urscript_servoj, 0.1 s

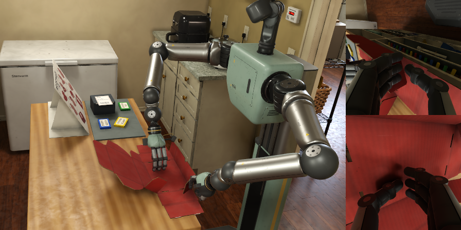R joints 86 36 -116 107 -37 1 64, 454 -36 882, -2 48 -88, -4 88 48, 2, tips 0 -10 143, 23 10 147, 0 10 147, -23 10 146. L joints 74 75 -113 123 -28 10 40, 351 166 902, 2 -71 -70, -1 70 -71, 4, tips 0 11 145, 23 -10 147, 0 -10 147, -23 -9 147. Torso joints 806. Base. Camera 893 1242 1821, -32 -84 -45, -95 31 9
servoj([1.4957, 0.6344, -2.0272, 1.8751, -0.6492, 0.0116, 1.1175]) # right
rq_move(250) # right
set_thumb([0.000, -0.010, 0.143]) # right
set_index([0.023, 0.010, 0.147]) # right
set_middle([0.000, 0.010, 0.147]) # right
set_ring([-0.023, 0.010, 0.146]) # right
servoj([1.2836, 1.3004, -1.9676, 2.1545, -0.4934, 0.1769, 0.7024]) # left
rq_move(248) # left
set_thumb([0.000, 0.011, 0.145]) # left
set_index([0.023, -0.010, 0.147]) # left
set_middle([0.000, -0.010, 0.147]) # left
set_ring([-0.023, -0.009, 0.147]) # left
set_torso([0.806])
set_base([0.000, 0.000, 0.0000])

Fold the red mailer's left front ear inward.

servoj([1.4819, 0.6295, -2.0354, 1.8624, -0.6458, 0.0075, 1.1121]) # right
rq_move(200) # right
set_thumb([0.000, -0.035, 0.150]) # right
set_middle([0.000, 0.011, 0.146]) # right
servoj([1.3111, 1.2094, -1.9255, 2.1220, -0.5333, 0.1518, 0.7880]) # left
rq_move(247) # left
set_ring([-0.023, -0.010, 0.147]) # left
set_base([0.000, 0.000, 0.0001])
